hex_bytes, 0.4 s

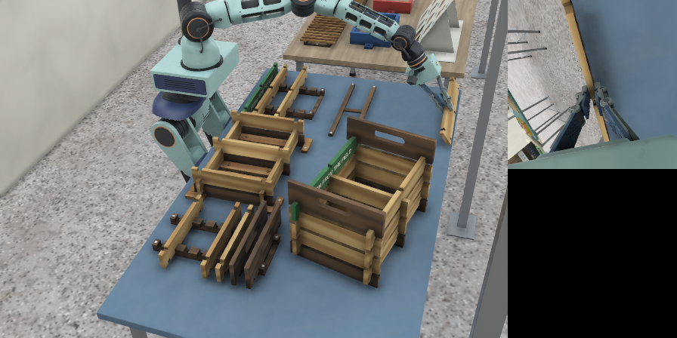R 573 1084 1694, 53 82 -21, -77 57 27, 11. Base. Camera 1944, -4 61 79, 100 7 0

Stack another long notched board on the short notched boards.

9C978642676F7FE80DFFA800800800
